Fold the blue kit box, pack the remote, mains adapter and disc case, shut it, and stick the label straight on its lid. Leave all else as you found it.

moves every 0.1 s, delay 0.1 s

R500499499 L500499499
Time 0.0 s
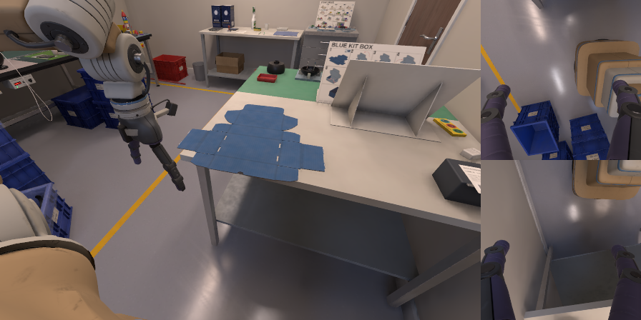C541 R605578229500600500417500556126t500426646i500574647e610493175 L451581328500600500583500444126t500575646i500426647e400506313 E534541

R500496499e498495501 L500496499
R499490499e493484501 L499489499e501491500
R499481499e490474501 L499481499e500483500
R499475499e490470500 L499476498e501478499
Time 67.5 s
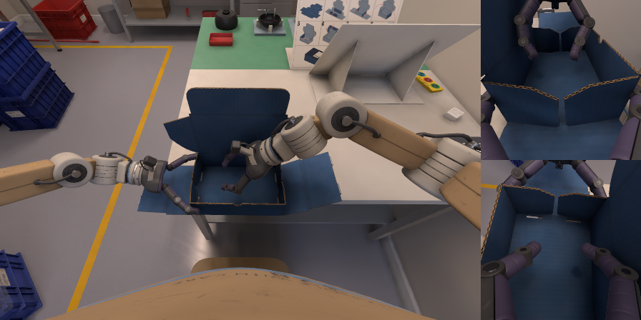C556 R491614312430571510498484599050t500467646i500533647e592574287 L472623310597524499499500400126t500584639i500417640e378570269 E500556

R513465505529496511500 Lt500484507i500525509
R513464506530497510500 Li500527509
R513464507531499508500e528508474 Lt500483507i500528509
R511470513526500506500 Lt500482507i500530509
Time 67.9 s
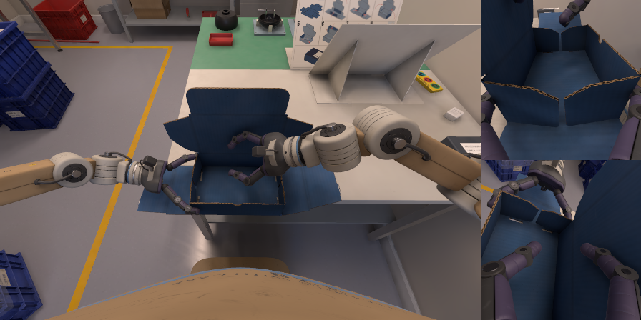C556 R496599315420551533498444583050t500467646i500533647e605577278 L472623310597524499499500400126t500584639i500418640e378570269 E500556

R506483525515500504500
R503494535
R501501536
R501505531i500502500 Lt500482507i500531509
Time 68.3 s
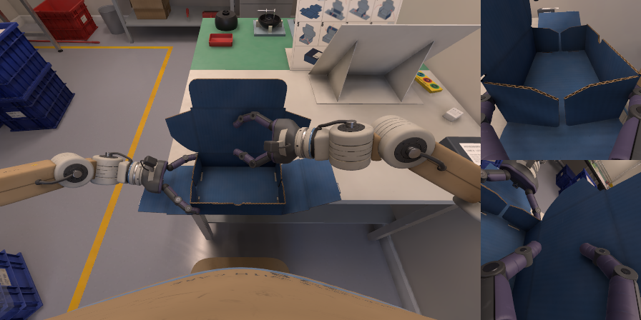C556 R498593327418541541501430571047t500467646i500530647e605577278 L472624310597524499499500400126t500583639i500418640e378570269 E500556

R501507524 L500500498
R501503510i500505500
R501494485
R506488464t500496500i500510500
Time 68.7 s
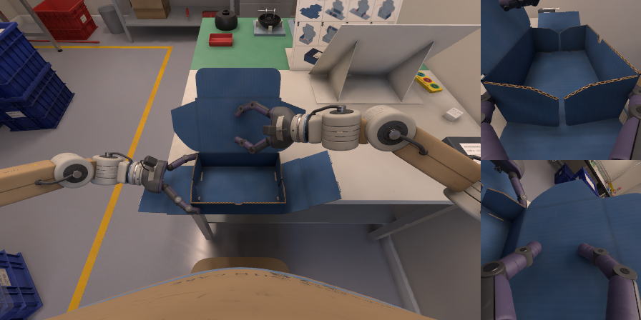C556 R498595332418540541501430571048t500467646i500531646e604577278 L472624310597524499499500400126t500583639i500418640e378570269 E500556

R521489454i500510500
R534494453502500500500i500509500 Li500532510
R540497454505498501500i500501500e546490456
R543499459510497501500i500498500
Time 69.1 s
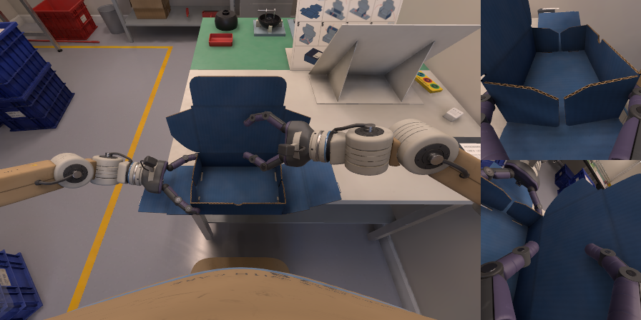C556 R508592316419540542501428570061t500463646i500541646e619575265 L472624310597524499499500400126t500583639i500418640e378570269 E500556

R546503466514496501500i500496500
R550506470517496502500
R551508469517496502500
R552510464518497501500
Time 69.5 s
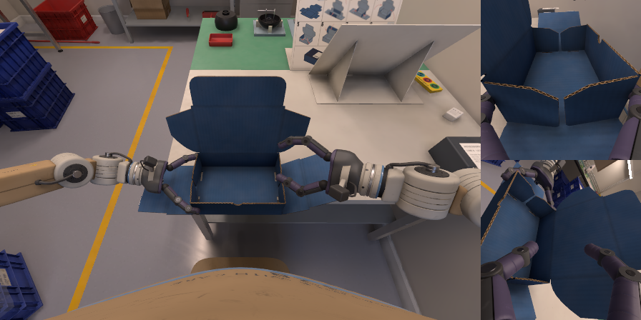C556 R530594301416528545499415552058t500463646i500537646e636562240 L472624310597525499499500400126t500583639i500418640e378570269 E500556

R548511459518498501500 Lt500483507i500533510
R545513459518498501500
R546517463519499501500
R545524469519499501500
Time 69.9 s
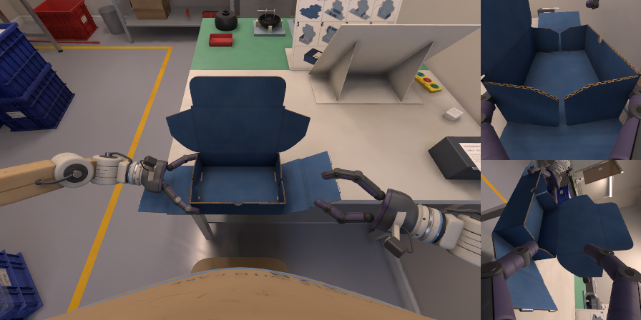C556 R548599287414518548498405532058t500463646i500537646e641544231 L472624310597524499499500400126t500584639i500418640e378570270 E500556

R542534474518500501500
R532543482517500501500
R516551492515500501500
R502557500511500501500e478564490
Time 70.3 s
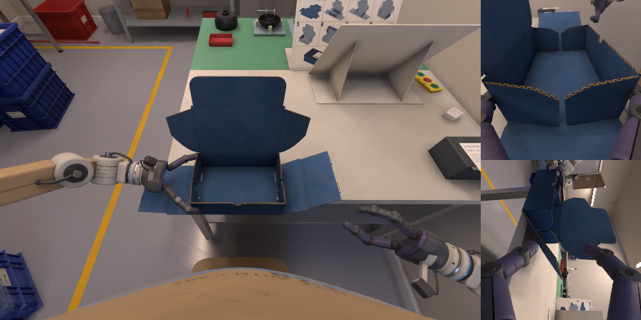C556 R563614279414504551499400507058t500463646i500537646e638558226 L472624310597525499499500400126t500584639i500418640e378570270 E500556

R495560506e472562496
R494549516e474548504
R496526535500501499500e483528515
R494496543499499498500
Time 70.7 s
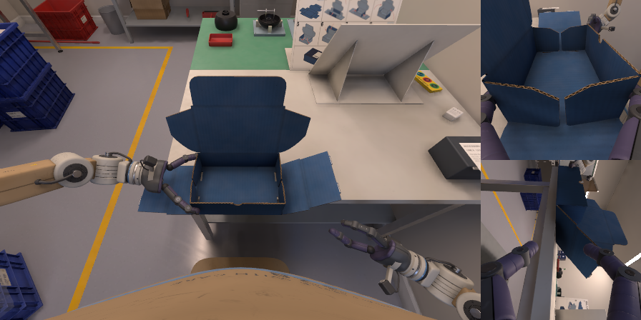C556 R562635284414499551501400500058t500463646i500537646e628579227 L472624310597525499499500400126t500584639i500418640e378570270 E500556

R484463529498493497500
R475447509497488495500
R471452502497486492500
R470462503497486490500 Lt500483507i500533509
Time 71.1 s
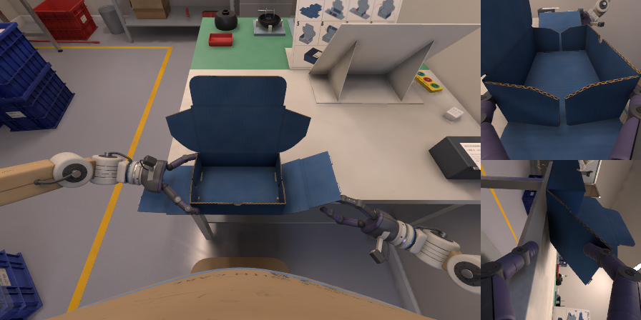C556 R555621294409504541496400502057t500463646i500537646e635566236 L472623310597525499499500400126t500585639i500419640e378570269 E500556

R469470506496486489500
R470476508496487489500i500501501
R470482510497488489500
R468486511498489490500
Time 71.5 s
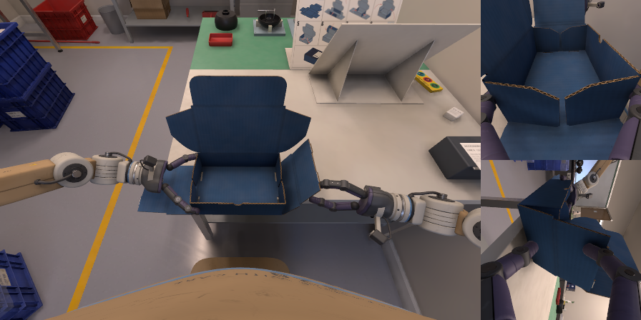C556 R542611297405520523481402505057t500463646i500536646e636561244 L472623310597525499499500400126t500585639i500419640e378570269 E500556

R467491510499491493500
R472494508500493495500
R484497504i500502500
hold
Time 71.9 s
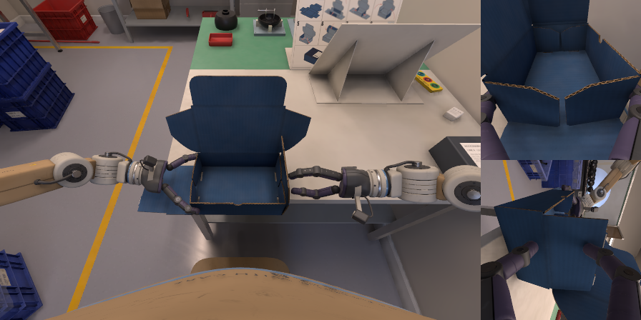C556 R530608301405529511471404503057t500463646i500536647e631565253 L472623310597524499499500400126t500585639i500419640e378570269 E500556

hold
hold
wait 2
R498499499i500501500
hold
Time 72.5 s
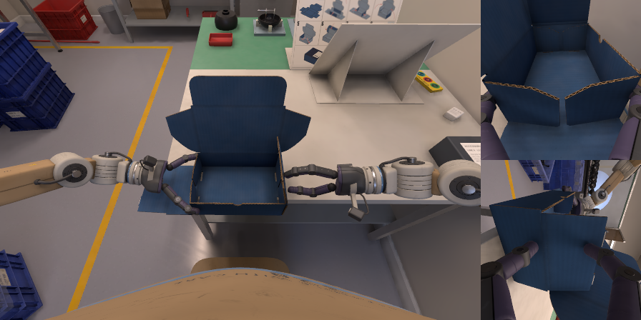C556 R529608301405529511471404503058t500463646i500537647e631566253 L472623310597525499499500400126t500585639i500419640e378570269 E500556

hold
hold
R497511503500494498500 Lt500479508i500541509
R495522507499488495500t500499500 Lt500475509i500548509
R492516508499491486500 Lt500474509i500549509
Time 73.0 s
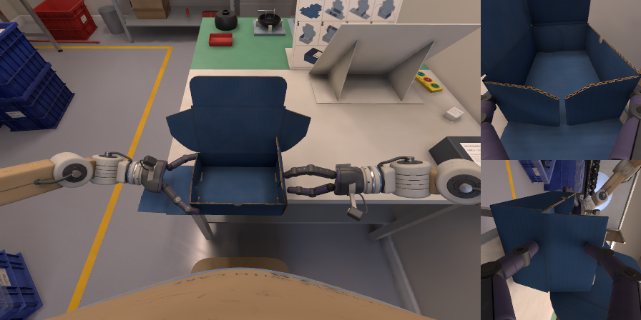C556 R529611302405530506470405501060t500463646i500539647e628568258 L472623310597525499499500400126t500585639i500419640e378570270 E500556

R489506506499496476500t500501500i500499500
R488501503499499469500t500507499i500489499e485482536
R489502502500500466500t500515497i500478496e476480545
R489503501500500464500t500524494i500464490
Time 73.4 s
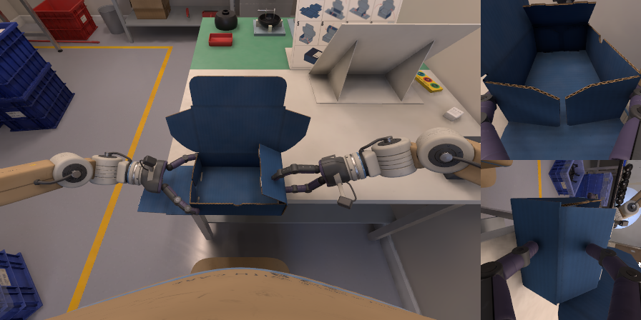C556 R524616304424565499435424501051t500468645i500535646e621563272 L472624310597525499499500400126t500585639i500420641e378570269 E500556

R491506500500500464500t500520495i500469491
R493507500500500467500i500479495e444476552
R494509500501500472500t500510498i500492499e446471543
R495509500501499477500t500503500i500502502e449471533
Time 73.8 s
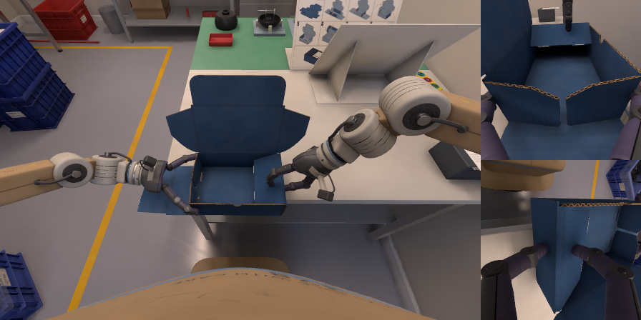C556 R523619304456590499410456501025t500477643i500518642e602553292 L471624310597525499499500400126t500586638i500420641e378570269 E500556

R497510499500499479500t500501501i500506503e450474526
R498511499500500481500t500501501i500504503e452478519
R501510499500500481500t500506500i500495500e454480514
R503508499500500482500i500490498e455481510
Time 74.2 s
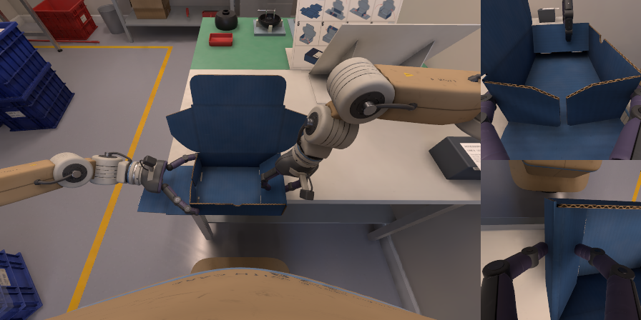C556 R524623304487599499401487500031t500478644i500525645e583542300 L472624310597524499499500400126t500586638i500420641e378570269 E500556

R504507499500500484500t500507499i500488498e457483507
R505505499501500485500t500507498i500488497e462483503
R505505499501500487500t500508498i500489498e465486501
R505504499500500489500t500508498i500489498e469489500
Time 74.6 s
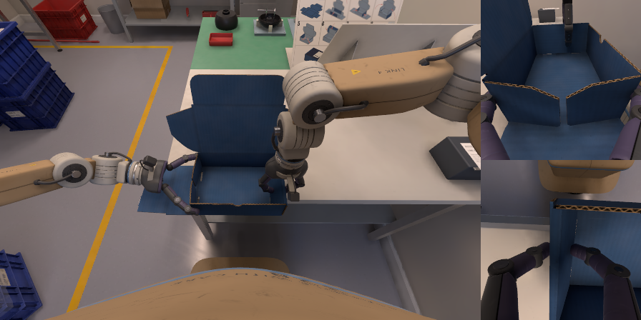C556 R525626304508600499400508500014t500485643i500515643e568535302 L472624310597524499499500400126t500586638i500420641e379570269 E500556

R504503499500500490500t500508498i500490498e473495498
R503501499t500508498i500490498e484499499
Rt500508498i500490497e494500500
Rt500509497i500488496
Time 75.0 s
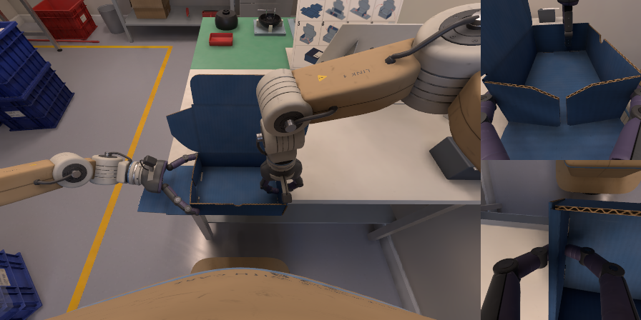C556 R526626304516599499401516500005t500490643i500511643e562534301 L472624310597524499499500400126t500586638i500420641e379570269 E500556

Rt500510496i500485495
Rt500511495i500484494
Rt500512495i500482493 Lt500479508i500536509
Rt500513494i500481492 Lt500493503i500512505
Rt500514493i500480491 Lt500501499i500499499
Lt500503498i500497498
Rt500516493i500478490 Lt500505496i500496498
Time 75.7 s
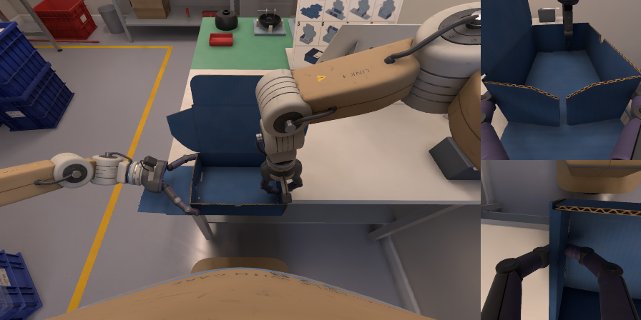C556 R526626305516599499401516500004t500491643i500511643e561533301 L472624310597524499499500400126t500587637i500417639e379570269 E500556

Rt500516492i500477489 Lt500509493i500489495
Rt500517491i500476488 Lt500508494i500486493
Lt500504497i500492495
Rt500518490i500474487 Li500498498
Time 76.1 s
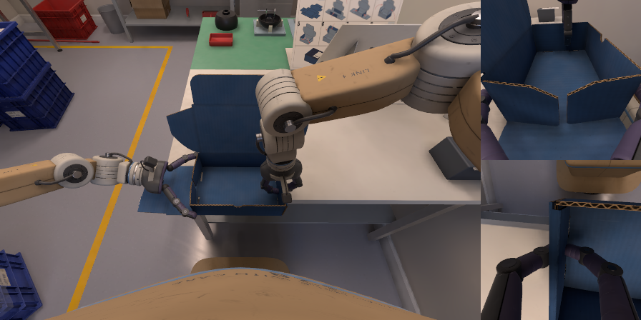C556 R526626305516599499401516500003t500491643i500511643e561533301 L472624310597524499499500400126t500596631i500405633e379570269 E500556

Rt500519490i500473486 Lt500499501
Rt500520489i500472485
hold
Rt500521487i500470483
hold
Rt500523487i500469482 L499498499
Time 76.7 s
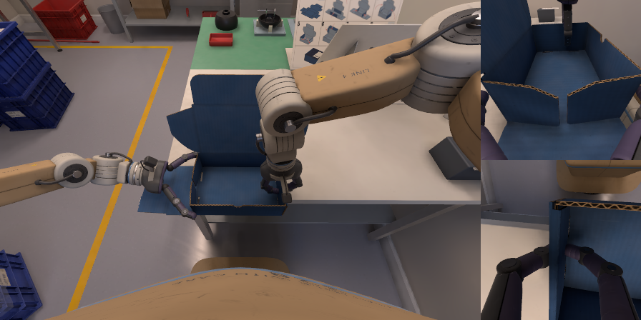C556 R526626305516599499401516500003t500491643i500510643e561533301 L472624310597524499499500400126t500595631i500405633e379570269 E500556

Rt500523486i500468481 L491497499
Ri500467480 L482496497t500495504i500506504
Rt500524485i500466479 L478495487500500501500t500489509i500512509
L481492477t500489509i500512509
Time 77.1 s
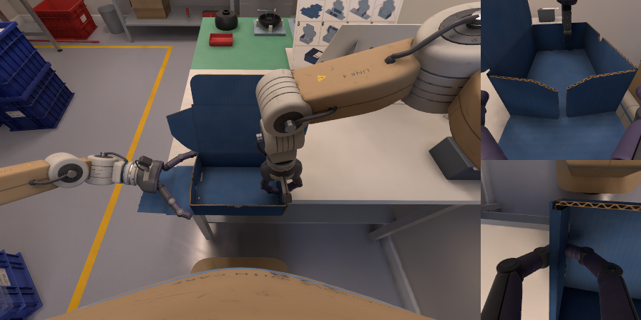C556 R526626304516599499401516500003t500491643i500510643e562533301 L467623309597525499499500400126t500593633i500408635e375568266 E500556

L487483477500500502500t500489508i500514509
L494473482t500488507i500515507
L503466490500500501500t500488505i500515504
L511466496500500501500t500491503i500512502
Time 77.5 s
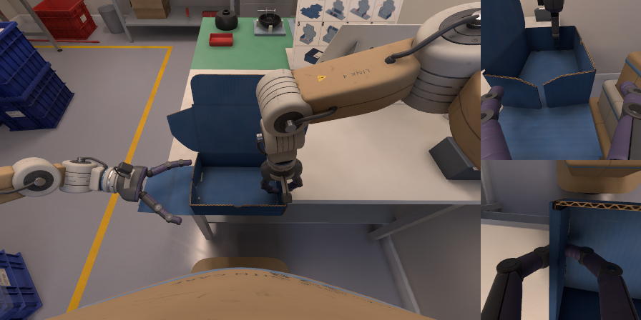C556 R526626305516599499401516500003t500491643i500510643e562533301 L462615301596527499499500400126t500578644i500425645e368561259 E500556

L521471501500501502500t500494501i500513501
L528479504500501502500t500496500i500512500e507497515
L534487505t500495500i500505500e512503520
L536494505500500501500t500490500i500504500
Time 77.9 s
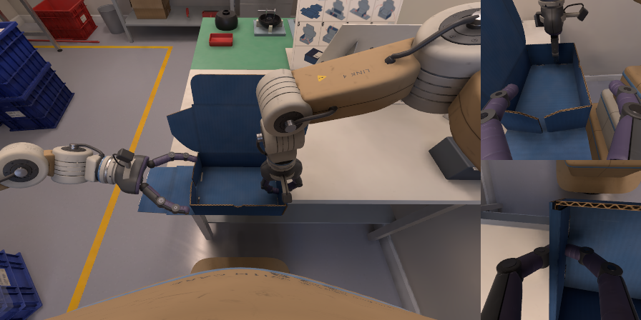C556 R526626305516599499401516500003t500491643i500510643e562534301 L471605302596530499499500400112t500569646i500441647e370560264 E500556

L536498505500500502500t500490500i500503500
L537498506501499502500t500496501i500506501
L538499505500499502500t500490502i500523500
L537499504500499502500t500499500i500500499
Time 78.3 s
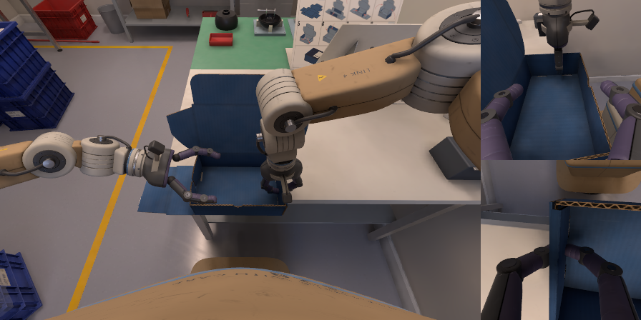C556 R526626305516599499401516500003t500491643i500510643e562533301 L486604305595532499499500400098t500560647i500445647e378564273 E500556

L537501504t500499499i500495499
L536502502501500502500t500502498
L536503501500500502500e528506519
L536504501500499502500
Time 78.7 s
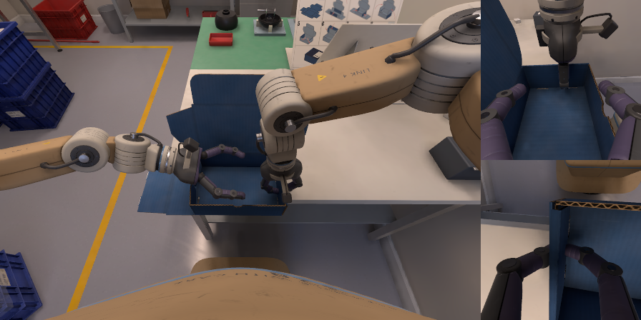C556 R526626304516599499401516500003t500491643i500510643e561533301 L502605306594534499499500400095t500557646i500445647e389568281 E500556

L536505501501499502500
L536505500500499502500
L537504500500500502500
Ri500467480 L534504501500500502500
